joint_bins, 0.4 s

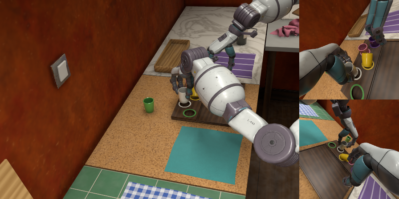R joints 69 72 -55 124 -127 59 -141, 632 -300 137, 0 1 -100, 96 27 1, 70, tips 21 12 153, 34 103 155, 9 103 154. L joints 77 9 -56 82 43 -69 8, 785 -187 84, 1 -1 -100, -67 74 -1, 37, tips 21 -27 153, 34 -85 155, 9 -84 154. Torso joints 472. Camera 625 1017 916, 21 -79 -58, -98 -18 -10

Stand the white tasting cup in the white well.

128 128 128 128 128 128 128 151 128 128 128 128 128 128 128 128 128 126 128 127 127 126 130 128 48 128 128 128 128 128 128 128 128 128 128
